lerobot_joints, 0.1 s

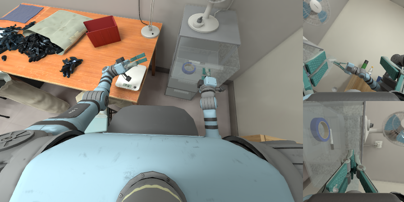R joints -8 12 114 -24 -29 -55, 490 -304 186, 97 -20 -13, 13 -3 99, 0. L joints 39 7 36 121 -101 -68, 471 65 273, 2 -89 45, -84 23 49, 120. Torso joints 263. Camera 78 2 655, 40 1 -92, 4 -100 0
{"right_j1.pos": -7.5, "right_j2.pos": 11.9, "right_j3.pos": 113.9, "right_j4.pos": -24.0, "right_j5.pos": -28.8, "right_j6.pos": -54.7, "right_grip.pos": 0, "left_j1.pos": 38.9, "left_j2.pos": 6.7, "left_j3.pos": 35.7, "left_j4.pos": 120.7, "left_j5.pos": -100.5, "left_j6.pos": -68.0, "left_grip.pos": 100, "t1.pos": 263.0}

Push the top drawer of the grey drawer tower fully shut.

{"right_j1.pos": 1.6, "right_j2.pos": 12.2, "right_j3.pos": 104.2, "right_j4.pos": -20.4, "right_j5.pos": -27.6, "right_j6.pos": -57.7, "right_grip.pos": 0, "left_j1.pos": 39.1, "left_j2.pos": 6.7, "left_j3.pos": 35.3, "left_j4.pos": 120.7, "left_j5.pos": -100.7, "left_j6.pos": -68.2, "left_grip.pos": 100, "t1.pos": 263.0}
